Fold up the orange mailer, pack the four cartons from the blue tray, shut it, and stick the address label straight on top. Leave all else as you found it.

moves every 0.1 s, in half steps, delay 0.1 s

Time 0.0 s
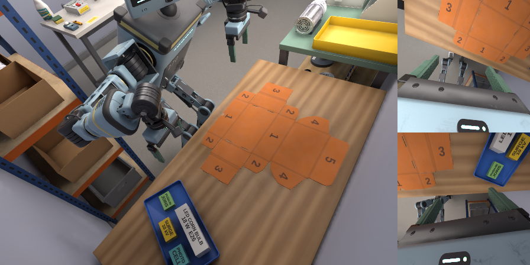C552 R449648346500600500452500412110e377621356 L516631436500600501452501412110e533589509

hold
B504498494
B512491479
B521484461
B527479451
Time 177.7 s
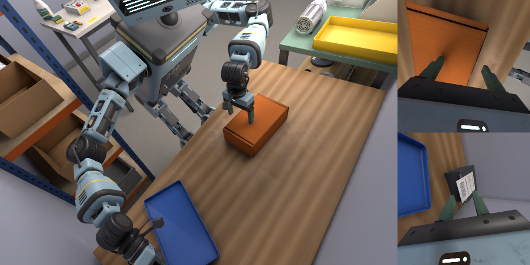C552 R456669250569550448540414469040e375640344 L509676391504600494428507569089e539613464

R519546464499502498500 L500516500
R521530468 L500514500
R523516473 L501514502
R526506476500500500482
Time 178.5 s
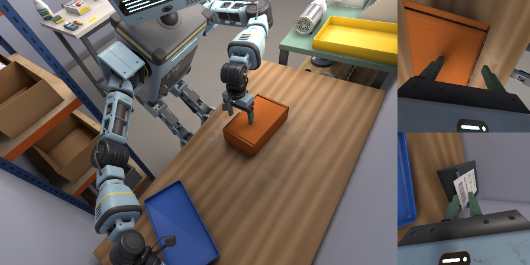C552 R463675241569550447539413469022e395645341 L509678391506600493428509568089e539614464

hold
R501502497501500502478
hold
R502500499
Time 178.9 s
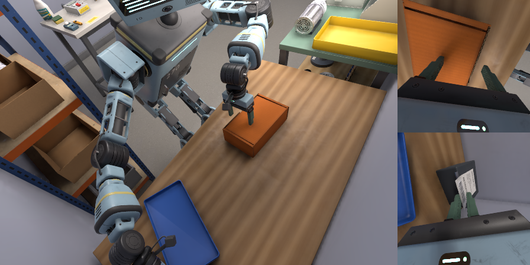C552 R463675241568550447540414469001e395644341 L509678391506600493428509568089e539614464

hold
R501502502500500500500
hold
hold
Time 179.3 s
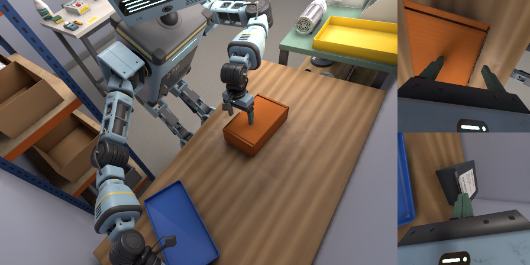C552 R463675241568550447539413469000e395645341 L509678391506600493428509568089e539614464

R492470509 L506480504503488503460
R486442520e449472500 L516452509502474506460
R490438537500492500500e441468506 L525446512498460505460
R506452555500484500500 L533464516498448505500
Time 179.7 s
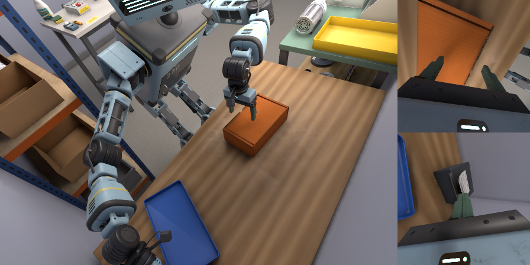C552 R461666243569550447539413470000e389642341 L512671392505600494419507558089e540611465

R524474576501478502500 L540478518498440505500
R536484593500472500500 L542482517497436503500e519482530
R539490603500466500500 L541482520499436503460e515482526
R542492604500466500500 L541482520499436503460e515486526
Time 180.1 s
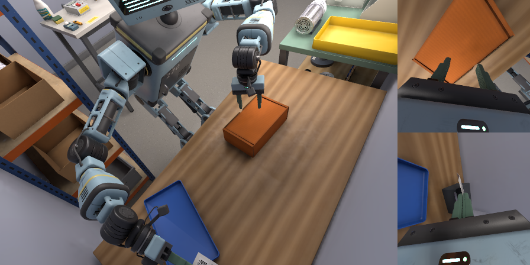C552 R468661264578550463546414479000e375638344 L522665397505600494401505510046e545607472

R544494603500466500500 L543484519497436503460e515486526
R545496605500464500500 L543486519497436503468e513484525
R543496606500464500500 L543484519498436505500
R542494604500466500500 L540484518498436505500
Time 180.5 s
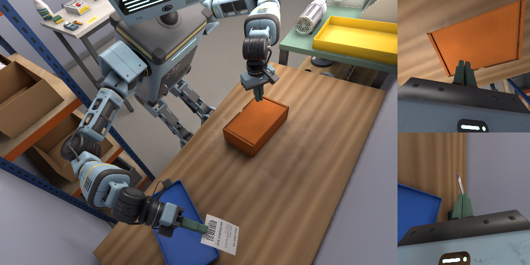C552 R476660284584551481549414489000e371637345 L530663400505600494406503467000e547604477

R542494604502466499500 L537484517497440503500
R543494606502466499500e508502497 L533488516496448501500
R543494606500466500500e513502495 L523492511498466501500
R542494604500466500500 L513494506501482502500
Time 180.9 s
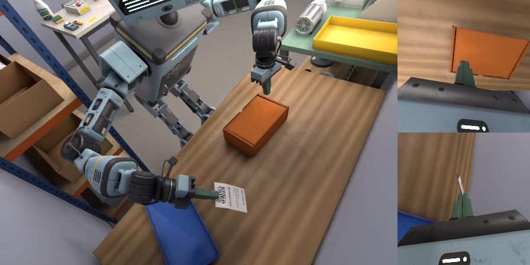C552 R485659307586550503550414502000e371637346 L537659404506600494427500431000e550602482

R541498602500466500500 L504498501501492502500
R541496602500466500500
R542496604500466500500
R542496604500466500500e544518491
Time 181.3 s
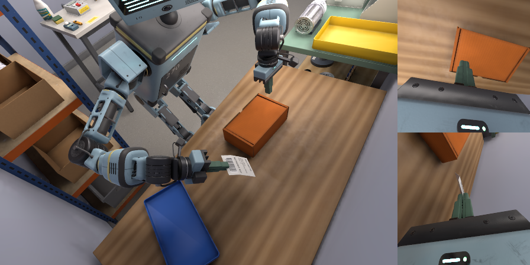C552 R495657330583550525548414515000e376641344 L538659404505600495431500427000e550602483

R542494604502466499500e550516491
R541494602502468499500
R541496602500468500500
R541496602500468500500
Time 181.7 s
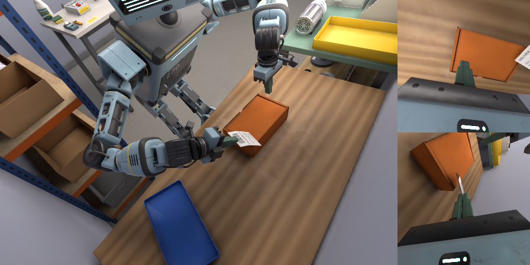C552 R505656356572550547542413527000e391647342 L538659404505600495431500427000e550602483

R545498601500470500500e574518500
R549500595500474500500e579514502
R554504583500482500500e574514506
R553508568500492500500e564512508
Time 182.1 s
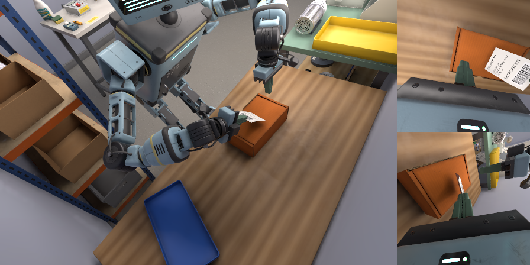C552 R514656375563550560536414535000e403649343 L538659404505600495431500427000e550602483

R536506545500496500500
R519504525
hold
R503500501
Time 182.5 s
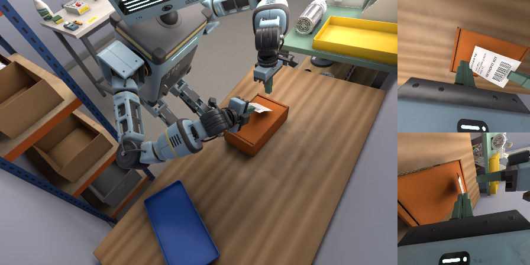C552 R522657384561551562535414536000e413651344 L538659404505600495431500427000e550602483

hold
hold
R500500500
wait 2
R497526492
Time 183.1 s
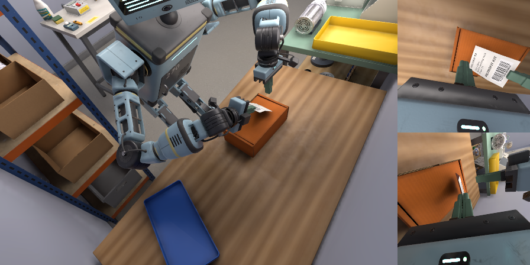C552 R522657384561550561535414536000e414651344 L538659404505600494431500427000e550602483

R494550483500498500500 L497504499499500503500
R490554482 L486524484488502515500
R488546485 L474542469480502528500
R492542490 L471550465478502533500e517554507
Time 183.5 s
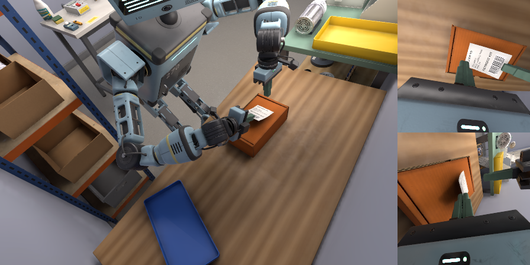C552 R520666381560550562535414536000e411655345 L536662402497599489431490428000e551604484

R496536493e489510504 L472550467481504530500
R497520497e492502503 L478546474488502519500
Re496500501 L483540481
L490532491498502501500
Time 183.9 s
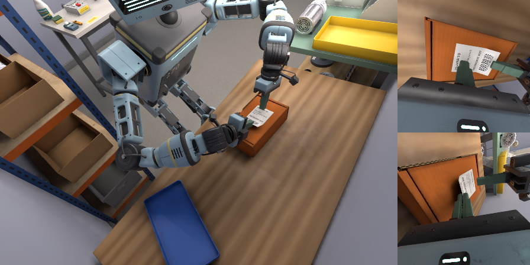C552 R519672380560550562535414536000e409658346 L531673396479595478434469431000e554615484

L497520497
L501516502
L501520502
hold
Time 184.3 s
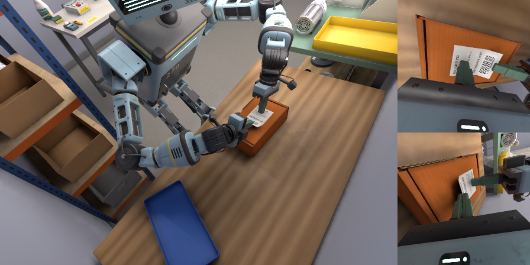C552 R519673380561551561535414537000e409658346 L530676395479595477433468433000e554618483

hold
R499498498503500501514
hold
hold
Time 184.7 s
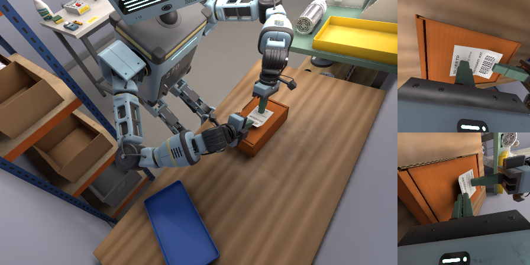C552 R519672380561550561535414537014e409658346 L530676395479595476433468433000e554618483

hold
R497500497
R489492487
R480484479 L501516502
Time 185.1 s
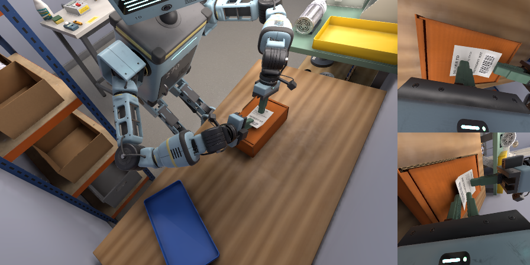C552 R518672380560550562535414536014e409658346 L530676395479595476433468433000e554618483

R471474470
R462470464500498500536 L499512498
R452460459 L490496491
R441454459e447466488 L480482479
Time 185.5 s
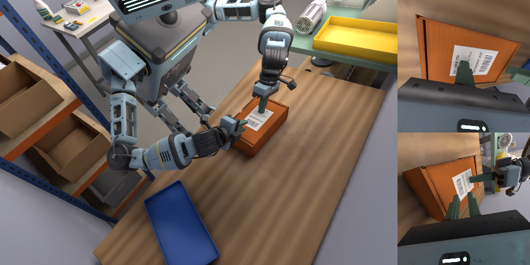C552 R510664372560550562535414536034e401653344 L529675394479595477433469432000e553618482

R434446461e441458488 L467490467
R431440465 L463508466
R431440466 L478522478
R436446469 L493522492
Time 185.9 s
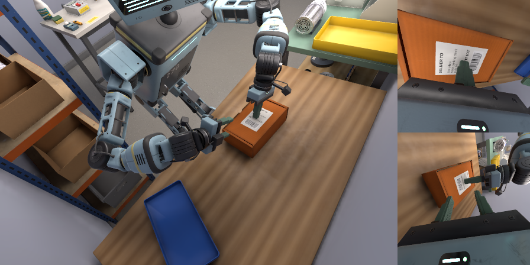C552 R495652363561550562535413536050e388645342 L523676388479595477433469432000e549618476

R460468482 L500518500
R487490492 L499514498
L493496492
L483482482501498502500
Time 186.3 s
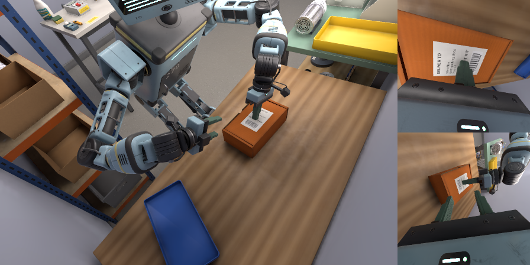C552 R489647361560550562535413536050e383642343 L523676388479595477433469432000e549619475

L469490471
L465508466500500500500
L477522476
L493522492e493504492
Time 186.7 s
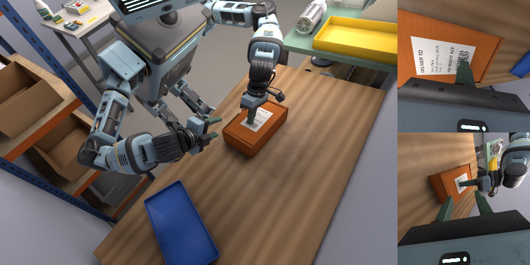C552 R489647361560550562535413536050e384642343 L516676381479595477433469432000e544619469

L500518500
R502502499
hold
hold
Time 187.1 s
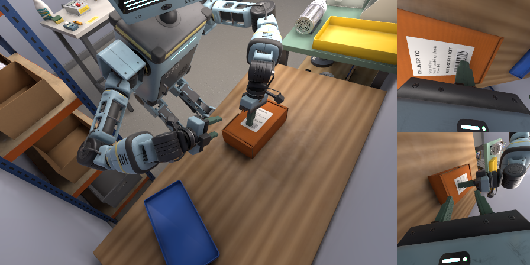C552 R489647361560550562535413536050e384642343 L516676381479595477434469432000e544618469

hold
hold
L500516500
R501502496
hold
R501502497
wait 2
L518478521501500497500
